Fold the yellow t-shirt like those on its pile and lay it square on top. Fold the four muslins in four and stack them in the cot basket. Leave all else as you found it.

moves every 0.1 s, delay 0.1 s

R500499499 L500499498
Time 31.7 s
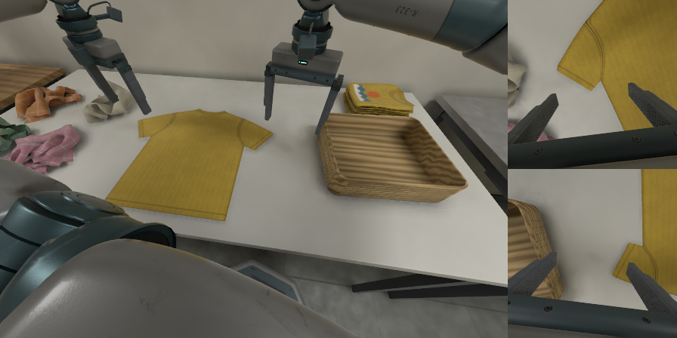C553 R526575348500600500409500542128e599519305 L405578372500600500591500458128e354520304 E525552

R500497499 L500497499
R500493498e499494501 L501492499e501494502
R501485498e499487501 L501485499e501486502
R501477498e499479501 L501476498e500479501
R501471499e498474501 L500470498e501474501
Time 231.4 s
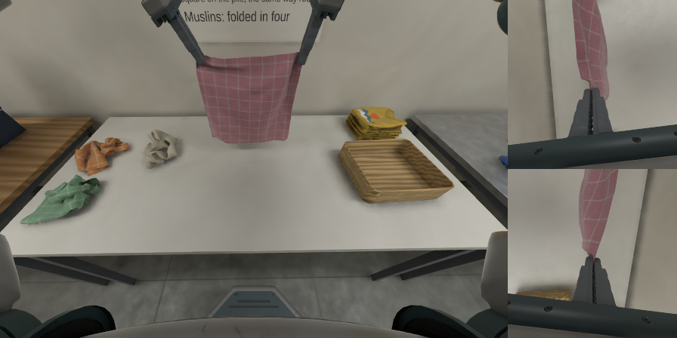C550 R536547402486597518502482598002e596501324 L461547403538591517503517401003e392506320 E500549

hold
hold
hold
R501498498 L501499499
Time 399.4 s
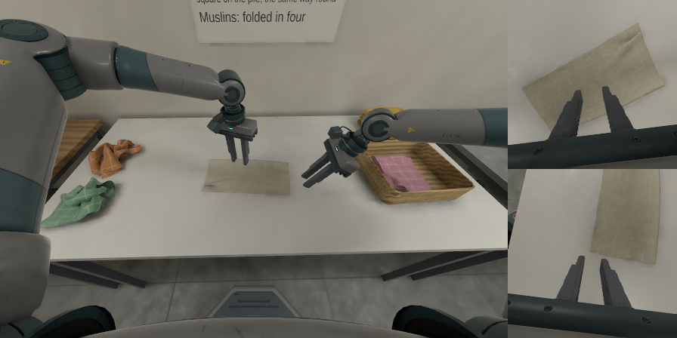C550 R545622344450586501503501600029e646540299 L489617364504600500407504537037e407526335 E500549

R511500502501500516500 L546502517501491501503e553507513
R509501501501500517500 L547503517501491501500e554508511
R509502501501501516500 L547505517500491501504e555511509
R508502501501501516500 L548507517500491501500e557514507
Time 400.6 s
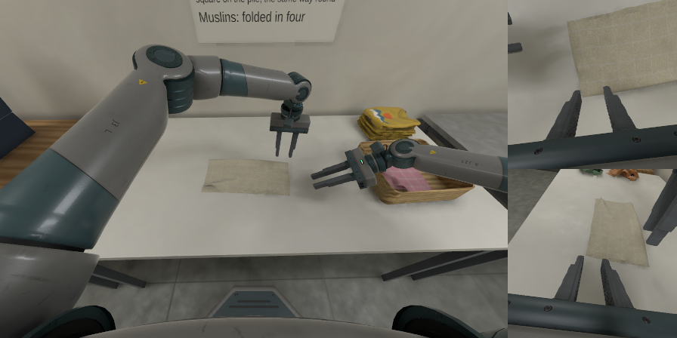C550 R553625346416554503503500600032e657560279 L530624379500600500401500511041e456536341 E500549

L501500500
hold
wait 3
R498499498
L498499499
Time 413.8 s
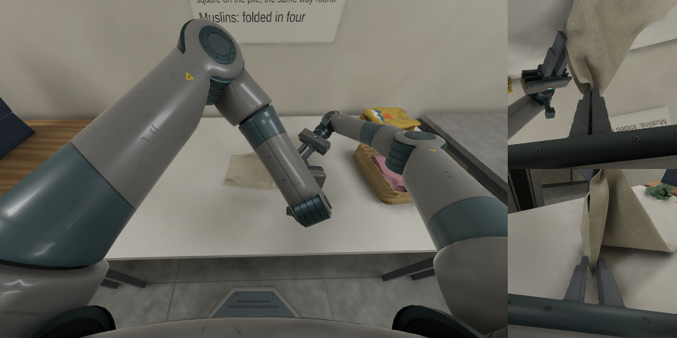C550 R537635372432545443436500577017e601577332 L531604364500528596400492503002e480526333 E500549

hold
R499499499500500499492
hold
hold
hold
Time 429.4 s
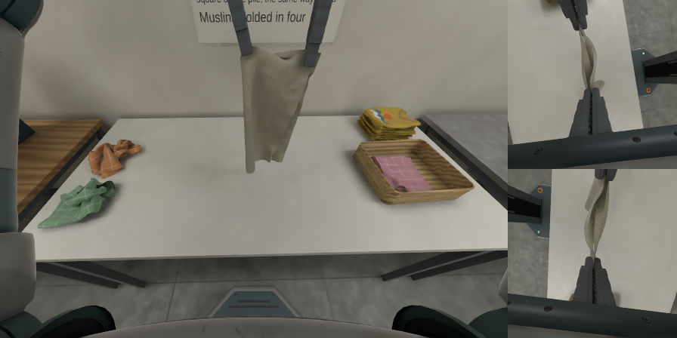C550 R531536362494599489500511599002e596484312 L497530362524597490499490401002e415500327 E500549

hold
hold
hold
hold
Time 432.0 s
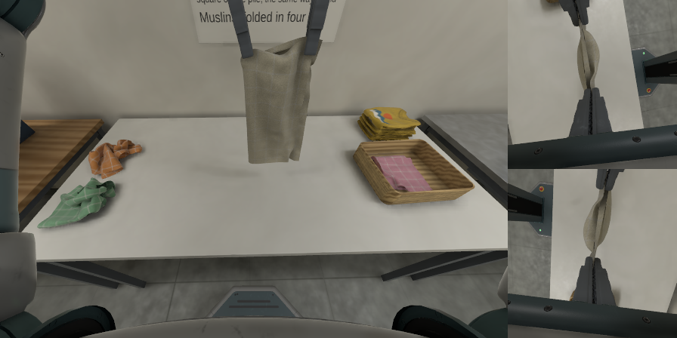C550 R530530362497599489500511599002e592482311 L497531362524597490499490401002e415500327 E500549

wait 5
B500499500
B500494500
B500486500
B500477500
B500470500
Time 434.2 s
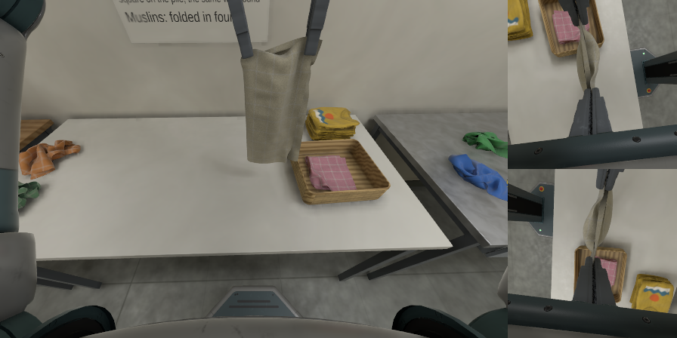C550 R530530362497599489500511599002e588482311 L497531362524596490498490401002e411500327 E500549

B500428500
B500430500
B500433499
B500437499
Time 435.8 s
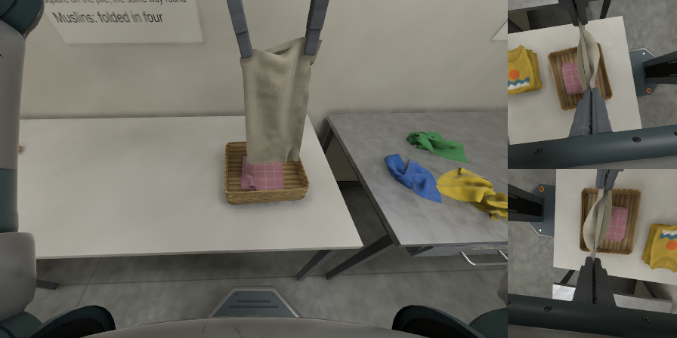C550 R530530362497599489500511599002e592482311 L497531362524596490499490401002e415500327 E500549

hold
hold
hold
hold
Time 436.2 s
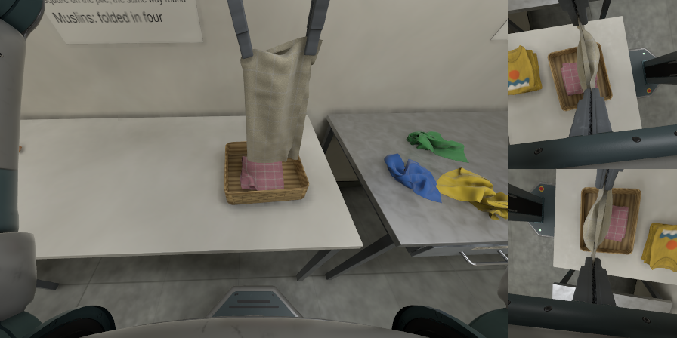C550 R530530362497599489500511599002e592482311 L497531362524596490498490401002e415500327 E500549

hold
hold
hold
hold
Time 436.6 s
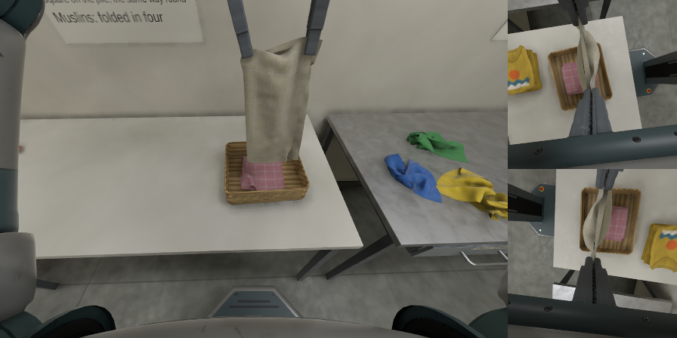C550 R530530362497599489500511599002e592482311 L497531362524596490498490401002e415500327 E500549

hold
hold
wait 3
R498500496 L498500496
R496501493 L495501494
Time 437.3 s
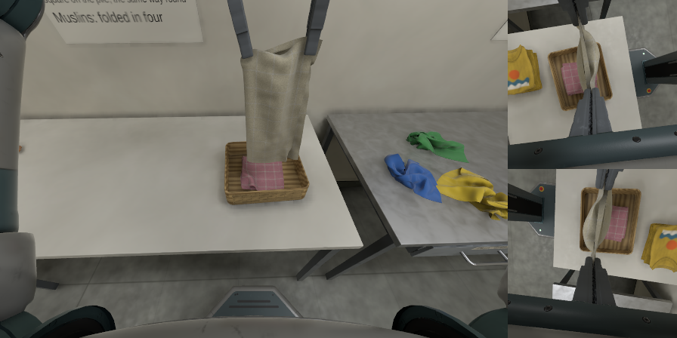C550 R530530362497599489500511599002e592482311 L497531362524596490498490401002e415500327 E500549

R492502488 L491502489
R489504484501500500500 L487505484501500500500
R486508479501501500500 L484508479
R485512475501501500500 L483512476501501500500
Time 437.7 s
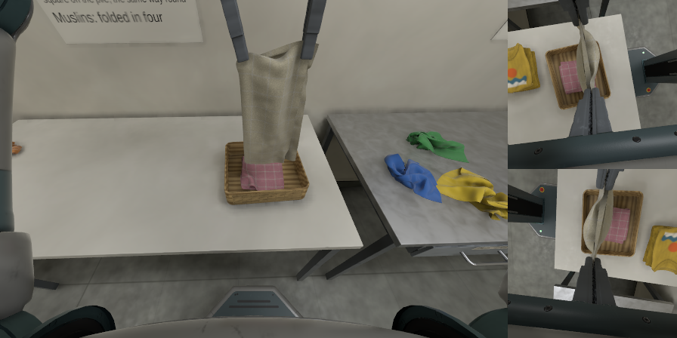C550 R527532358497599490500510599002e592481310 L494533359524597491499491400002e411501326 E500549

R488516475501501500500 L486516476
R492518477 L491519478500501501500
R497521480 L496522481e485509498
R500523482500500501500e511504498 L498524483
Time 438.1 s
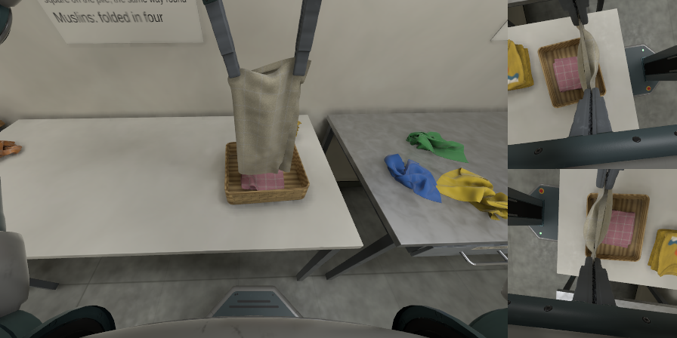C550 R524536352497600491501509600002e595480309 L490537352524597491498492400002e402504325 E500549

R501525485 L499525485
R501524487 L499524487
R500521490 L499521490
R500517493 L500518493
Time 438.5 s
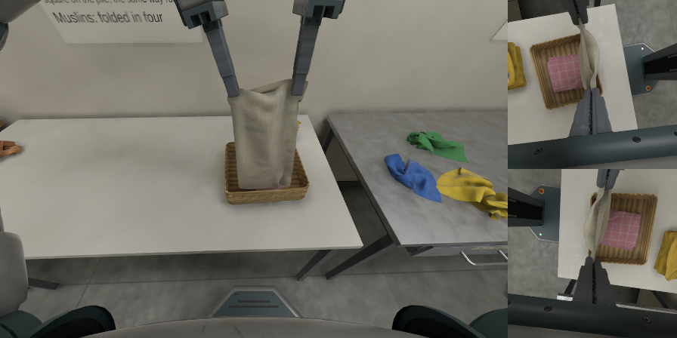C550 R523546346496600491501509600002e598482308 L489547347524597491498492400002e398507324 E500549

R500512495 L500513495
R501508497 L500509497
R501506499 L500506499
R501506501 L500505501
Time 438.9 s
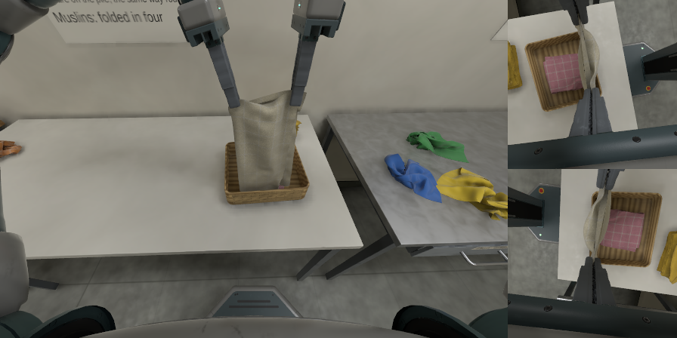C550 R523550345496600491501509600002e600483309 L490551345524597491497491400002e397509325 E500549

R501509504 L499508504
R500512507499500500500 L499512507499500500500
R500516511 L500517511
R500519515498500500500e494512514 L500520515498500500500
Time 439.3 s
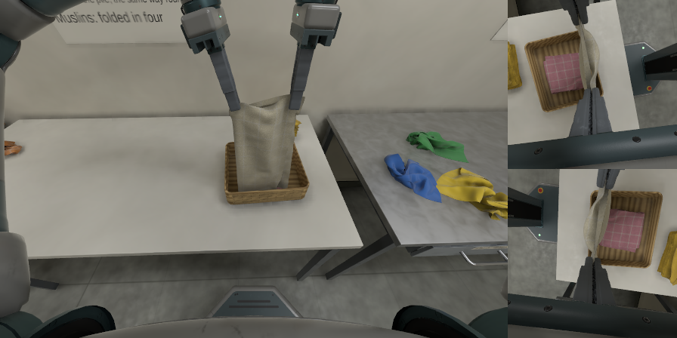C550 R523554347496599491501510600002e600485311 L489555347524597490497491400002e396511326 E500549

R501521520498500500500e492514516 L500521520498500500500
R501520524497500500500e490516518 L500521524497500501500
R501519527e488518519 L500519527497500501500
R501518529497500500500e487519519 L500518529497500501500
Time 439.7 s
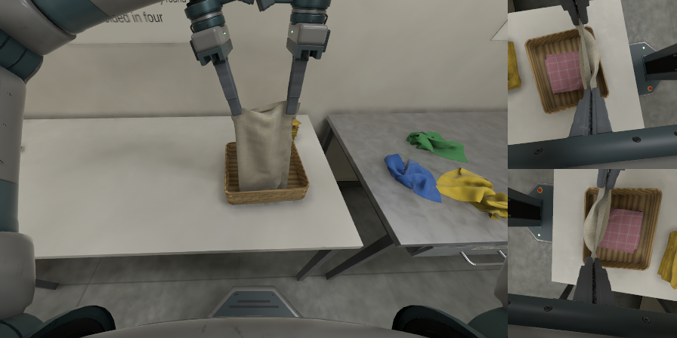C550 R523561354496599487501513599002e598489315 L490562355524596487497487401002e398517329 E500549

R502518529 L500518529498500500500
R501518528498500500500 L500519528498500500500e514513510
R500518528498500500500 L499519527e513513509
R500519527 L500519527499500500500e514513509
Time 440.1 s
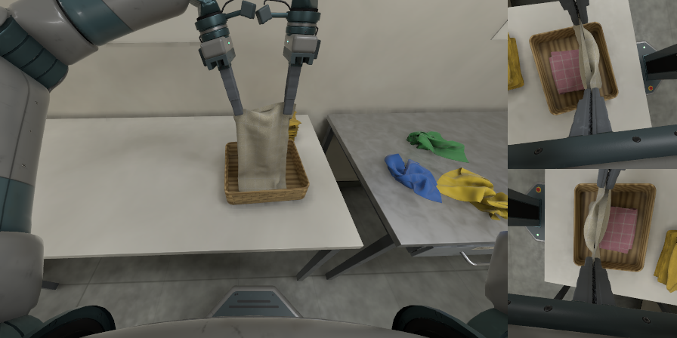C550 R523567364496599484501516599002e593495321 L490568365524596483497484401002e402522332 E500549

R501520527499500500500 L499520527499500500500e516514510
R501520527499500500500 L500520527499500501500
R502520527 L500520527499500501500
R501520526 L500520526
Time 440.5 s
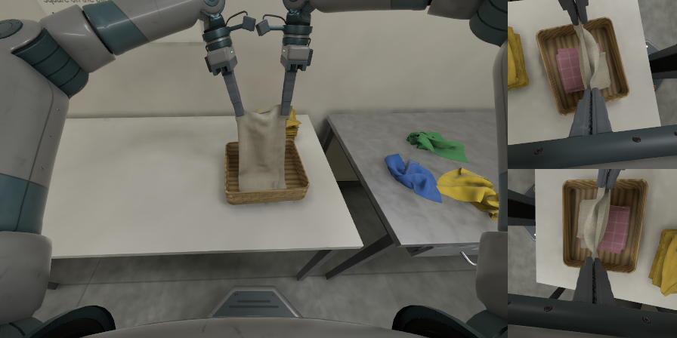C550 R523574374496598482501518598002e589501327 L490575374524595481496482402002e407526335 E500549

R501520526 L500521526501499500500
R501521526503500500500 L500522526503499500500
R500521525504500500500 L500522525504499500500
R501522522506500500500 L500522522505500501500
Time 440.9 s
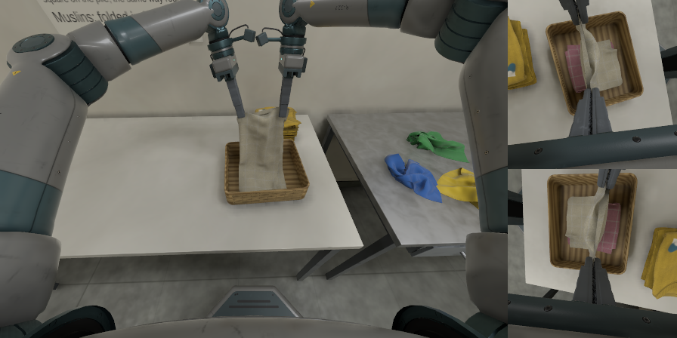C550 R524582383496598482501518598002e584508331 L490583384524595482497482402002e412531337 E500549

R501521518507500500500 L499522518507499501500e504509503
R501520515509500500500 L500521514509499500500e497507501
R500517511509500500500 L500518510509499500500
R500514507508500500500 L499514507508499500500
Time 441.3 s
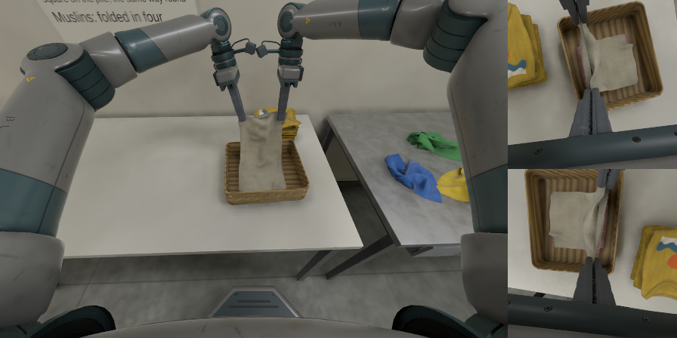C550 R524590390496599490501510599002e583512333 L490591390524597490497490401002e413534338 E500549

R500510504 L499510505505499500500
R501506503504501500500 L499507503503499500500
L500503501
hold
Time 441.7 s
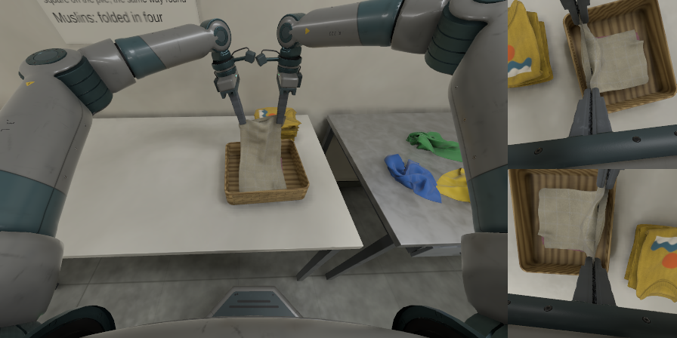C550 R524594392496600495501505600002e585513333 L490595392524597495498496400002e411536338 E500549

hold
hold
R500499499
hold
hold
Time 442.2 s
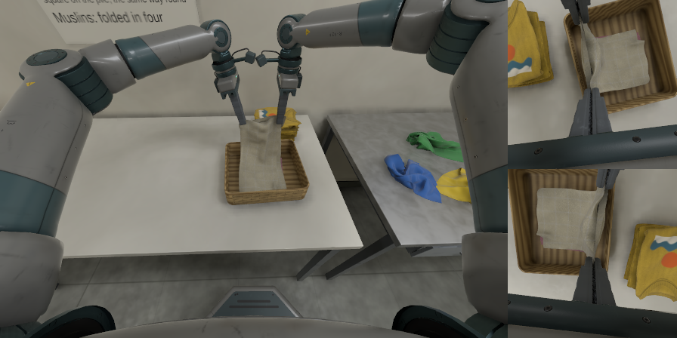C550 R524594392496600497501503600002e585513333 L490595392524597496498496400002e411536338 E500549

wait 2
R501498499
R503498499
R504498499
R506499498
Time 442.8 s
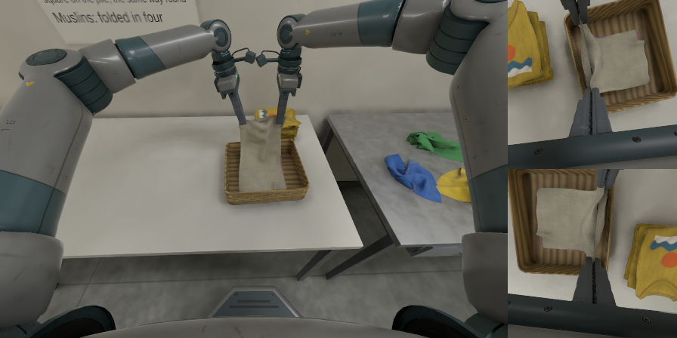C550 R524594392496600497501503600002e585513333 L490595392524597496498496400002e411536338 E500549

R507499498
R508499498
R507498499
R507498499
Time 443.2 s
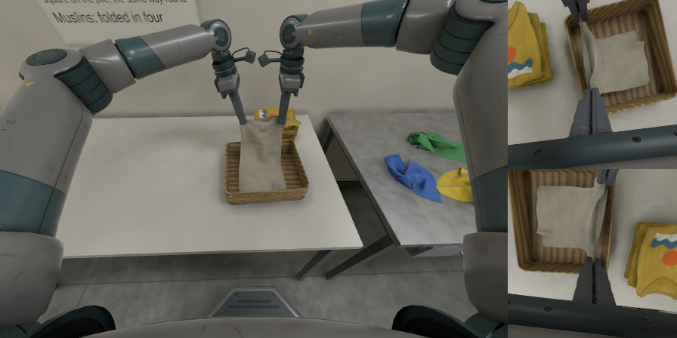C550 R525594392496600497501503600002e587513333 L491595392525597496498496400002e411536338 E500549

hold
hold
hold
R503499499500500499500
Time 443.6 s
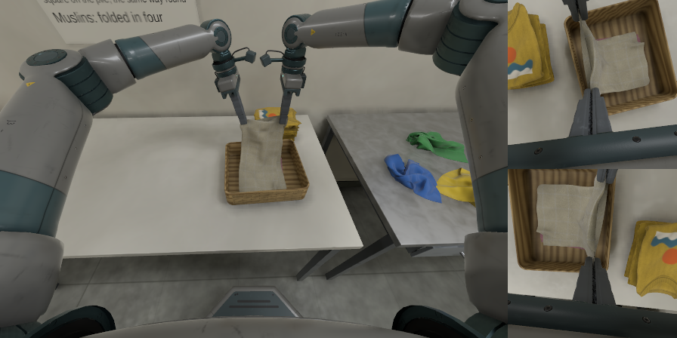C550 R526594392496600497501503600002e588513332 L491595392525597496498496400002e411536338 E500549

hold
R504499499
R506498499
R507498498e499500500
R508498498e499499500
R507499499
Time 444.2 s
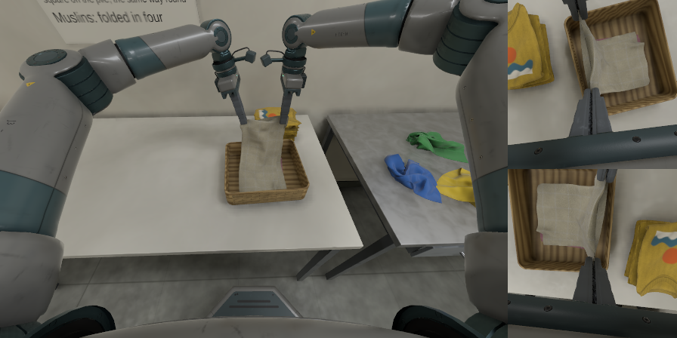C550 R527594392496600497501503600002e588513332 L491595392525597496498496400002e411536338 E500549

R507499499
hold
hold
R505498499
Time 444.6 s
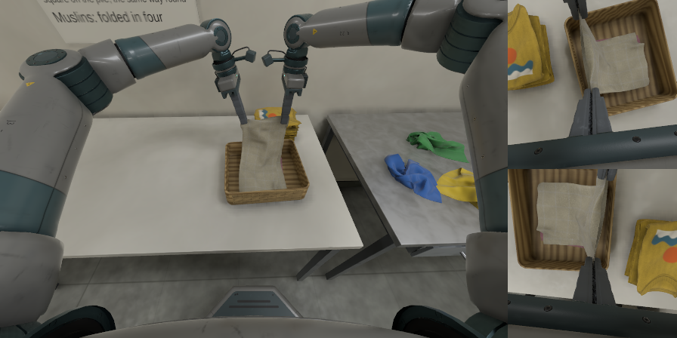C550 R528594392496600497501503600002e588512332 L491594392526597496498496400002e411536338 E500549

hold
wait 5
R501498499
R497498499
R497499499
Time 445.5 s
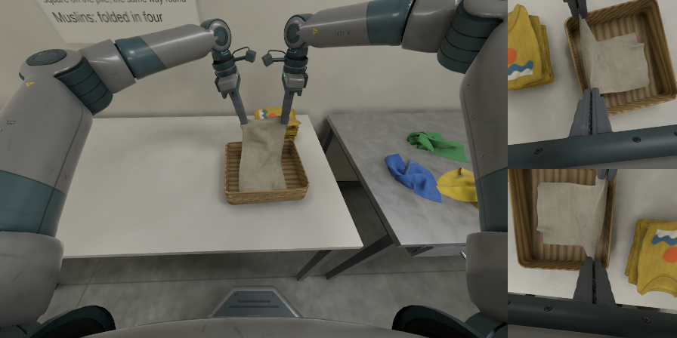C550 R527594392496600497501503600002e588512332 L491595392526597496498496400002e411536338 E500549

R499499499
hold
hold
hold
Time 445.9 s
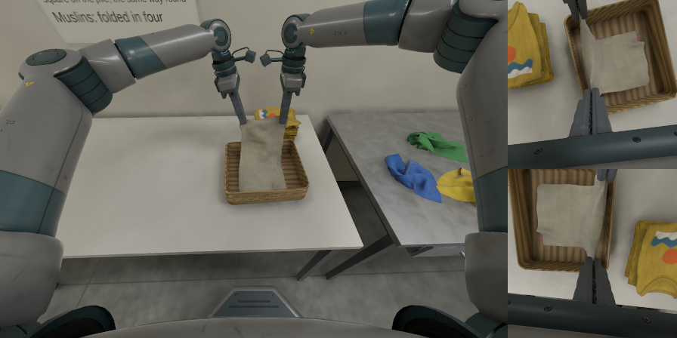C550 R526594392496600497501503600002e587512332 L491595392525597496498496400002e411536338 E500549

hold
R502495498 L497497498
R501491496499500500500 L497492497
R501483493498500500500 L497484494498500501500
R501476489496500499500 L497476490497500501500
R500466485495500499500 L497468484495501501500
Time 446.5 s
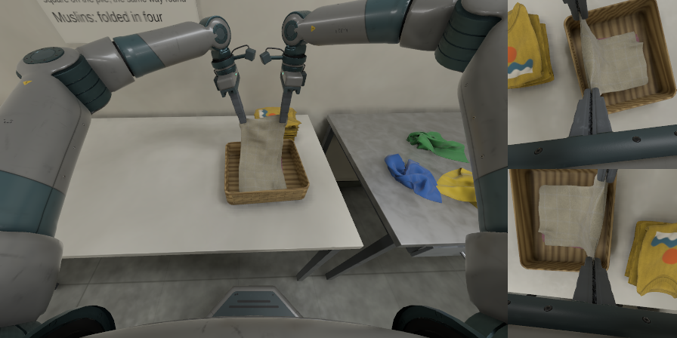C550 R526592391496600496501504600002e587512332 L490593392525597495498496400002e410535338 E500549

R500460480494500499500 L497462479494501501500e504481497
R499457474495500500500 L496458474495501501500e501478496
R500456469 L497457469496500501500e495477493
R501458463498500500500 L497459463e491478492
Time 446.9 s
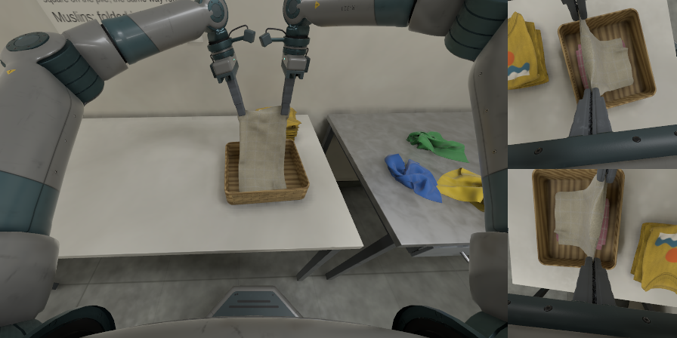C550 R526580385496599490501510599002e587506329 L490581386525596490497490401002e410529336 E500549

R501459459 L497461459e488477490
R501462457 L498462457
R501463455e513474479 L498464456
R501465455500500499500 L498466456500500501500
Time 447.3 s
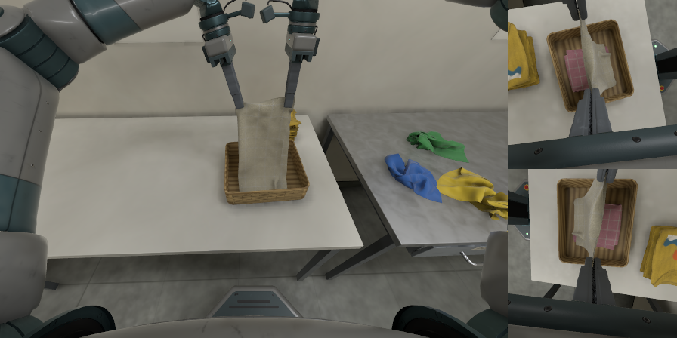C550 R525566373496599489501511599002e592497323 L490567374525596489498489401002e405521333 E500549

R501467456501500499500 L498469457
R501471459 L497472459501500501500
R501476462501499500500 L498477462501500501500
R501482467501500500500 L498483466501500501500
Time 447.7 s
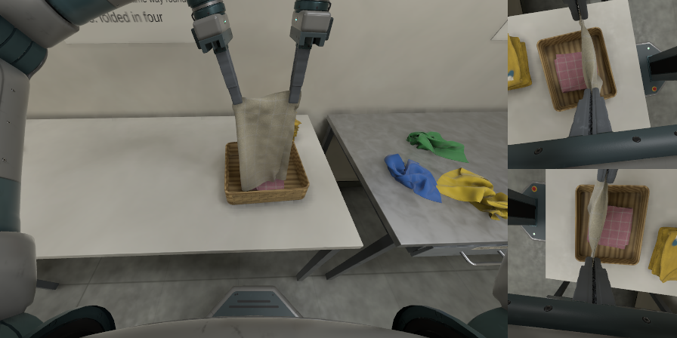C550 R525555359496599490502510600002e597489315 L490557360525596490498490401002e400514329 E500549

R501487471e508488486 L498488470
R501491475 L498492475500500501500
R501493479 L498494480
R501495484 L498496485e497495496
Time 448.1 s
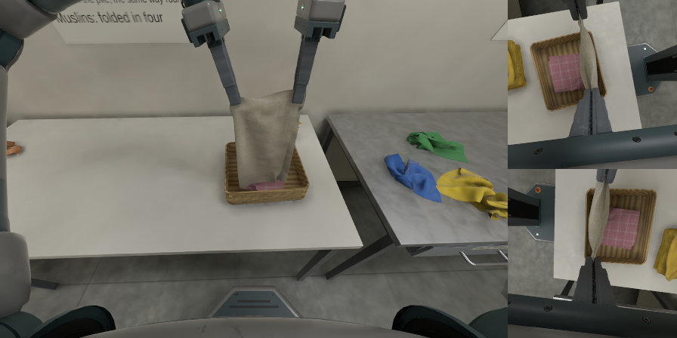C550 R525551350496600492501508600002e600484310 L490552350524597491498492400002e397511326 E500549

R501497489 L498497489
hold
hold
hold
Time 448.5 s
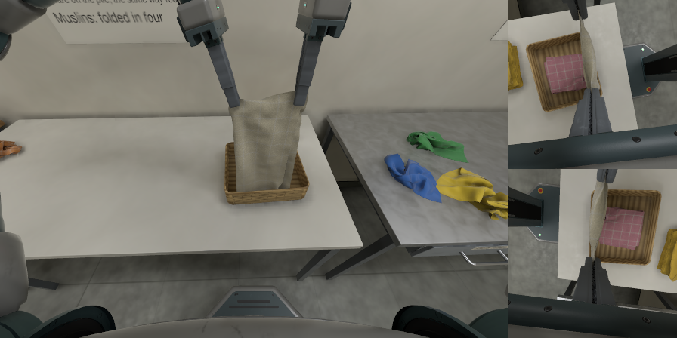C550 R525550345496600492502509600002e602483308 L489551346525597491498491400002e396509325 E500549

hold
hold
hold
hold
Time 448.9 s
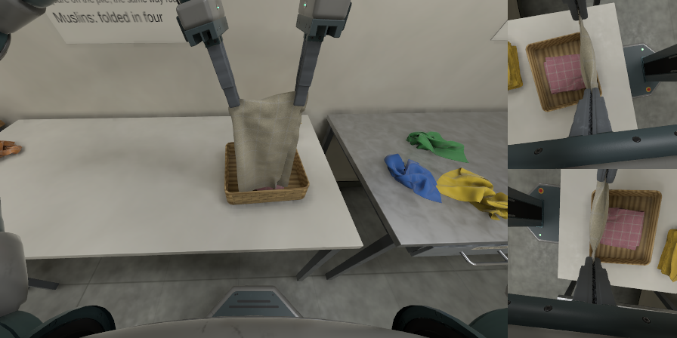C550 R525550345496600491502509600002e602483308 L489551345525597491498491400002e396509325 E500549

hold
hold
hold
hold
